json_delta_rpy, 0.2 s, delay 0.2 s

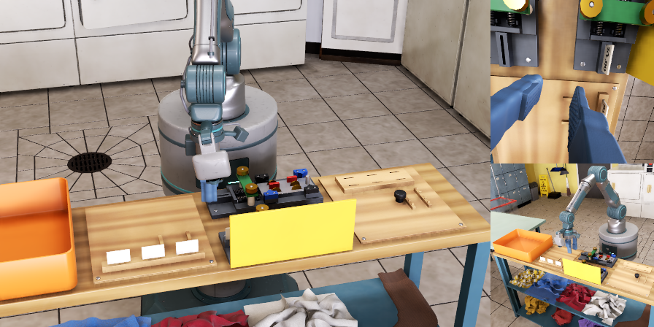R 585 -57 907, 4 0 -100, 100 -7 4, 38. Base. Camera 1927 -116 1725, -87 9 -48, 10 99 0

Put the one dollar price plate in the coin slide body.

{"arm": {"position": {"x": 30.3, "y": -39.2, "z": -2.9}, "rotation": {"roll": -0.1, "pitch": 0.8, "yaw": 4.0}}}
